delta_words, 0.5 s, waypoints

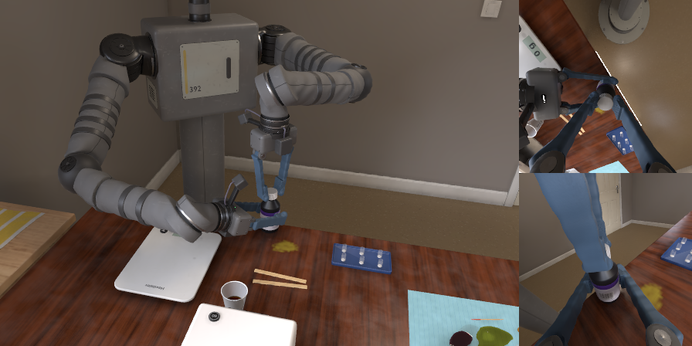R 51 615 885, 72 35 60, 64 0 -77, 40. L 43 547 878, 0 100 0, 81 0 59, 28. Camera 656, 1 49 87, 100 -3 0

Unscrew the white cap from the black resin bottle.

R right 0 cw 5 close 10 L up 1 ccw 70 close 10
